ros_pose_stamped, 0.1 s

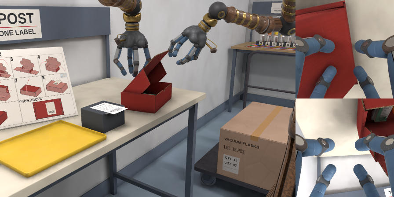R 548 -196 1043, 61 17 -78, 47 72 52, 56, tips 0 -38 179, 38 0 179, 0 38 179, -37 0 179. L 649 38 1002, 0 -1 -100, 69 73 -1, 55, tips 0 38 179, 38 0 178, 0 -37 178, -38 0 179. Base. Camera -102 1083 1264, 52 -81 -29, -84 -54 0
right_pose: {position: {x: 0.5482, y: -0.1965, z: 1.0426}, orientation: {x: 0.324, y: 0.886, z: 0.193, w: 0.271}}
right_gripper: {position: 0.0561}
right_thumb: {thumb_x: 0.0000, thumb_y: -0.0380, thumb_z: 0.1788}
right_index: {index_x: 0.0378, index_y: 0.0003, index_z: 0.1787}
right_middle: {middle_x: 0.0004, middle_y: 0.0377, middle_z: 0.1790}
right_ring: {ring_x: -0.0374, ring_y: -0.0002, ring_z: 0.1787}
left_pose: {position: {x: 0.6487, y: 0.0385, z: 1.0018}, orientation: {x: 0.369, y: 0.930, z: -0.003, w: 0.000}}
left_gripper: {position: 0.0555}
left_thumb: {thumb_x: 0.0000, thumb_y: 0.0379, thumb_z: 0.1788}
left_index: {index_x: 0.0379, index_y: -0.0001, index_z: 0.1784}
left_middle: {middle_x: -0.0003, middle_y: -0.0372, middle_z: 0.1784}
left_ring: {ring_x: -0.0381, ring_y: -0.0001, ring_z: 0.1791}
base: {forward: 0.0000, left: 0.0000, turn_left: 0.000}

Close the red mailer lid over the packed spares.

right_pose: {position: {x: 0.5315, y: -0.1839, z: 1.0574}, orientation: {x: 0.343, y: 0.903, z: 0.156, w: 0.206}}
right_gripper: {position: 0.0562}
right_thumb: {thumb_x: 0.0000, thumb_y: -0.0372, thumb_z: 0.1789}
right_index: {index_x: 0.0375, index_y: 0.0002, index_z: 0.1782}
right_middle: {middle_x: 0.0004, middle_y: 0.0378, middle_z: 0.1790}
right_ring: {ring_x: -0.0380, ring_y: -0.0004, ring_z: 0.1785}
left_pose: {position: {x: 0.6408, y: 0.0399, z: 0.9849}, orientation: {x: 0.369, y: 0.929, z: -0.002, w: 0.000}}
left_gripper: {position: 0.0567}
left_thumb: {thumb_x: 0.0000, thumb_y: 0.0381, thumb_z: 0.1784}
left_index: {index_x: 0.0381, index_y: -0.0001, index_z: 0.1783}
left_middle: {middle_x: 0.0002, middle_y: -0.0388, middle_z: 0.1789}
left_ring: {ring_x: -0.0387, ring_y: 0.0000, ring_z: 0.1785}
